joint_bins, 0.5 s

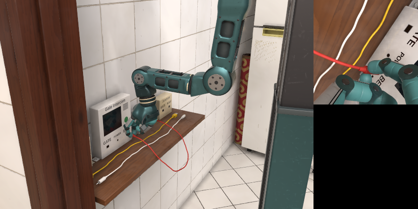R joints 6 -2 95 2 -104 9, 416 -41 71, 47 -12 -87, 85 -22 49, 20, tips 0 30 106, 11 6 149, -10 6 149. Torso joints 795. Base. Camera 11 959 611, 28 -89 -36, -96 -29 -1

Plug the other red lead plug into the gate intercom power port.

120 154 83 132 131 135 27 128 128 128 128 128 128 128 128 128 128 128 128 128
